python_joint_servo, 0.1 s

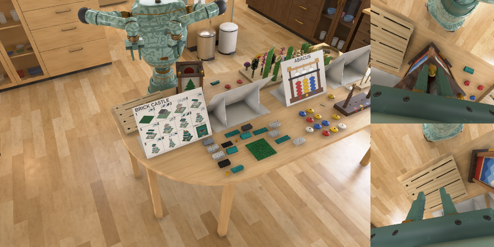R joints 136 48 -115 120 144 -98 94, 406 -206 334, 1 0 -100, -1 100 0, 32. L joints 124 23 -105 116 138 -92 142, 378 56 298, 0 0 -100, -45 89 0, 17. Torso joints 319. Base. Camera 1953 -243 1209, -71 15 -69, 23 97 -2
right.servo_j([2.372, 0.832, -2.008, 2.089, 2.505, -1.716, 1.648])
right.gripper.move(0.032)
left.servo_j([2.163, 0.397, -1.824, 2.026, 2.402, -1.599, 2.475])
left.gripper.move(0.017)
torso.move(0.319)
base.move(0.000, 0.000, 0.000)

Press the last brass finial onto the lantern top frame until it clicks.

left.servo_j([2.154, 0.399, -1.825, 2.021, 2.395, -1.596, 2.468])
left.gripper.move(0.000)
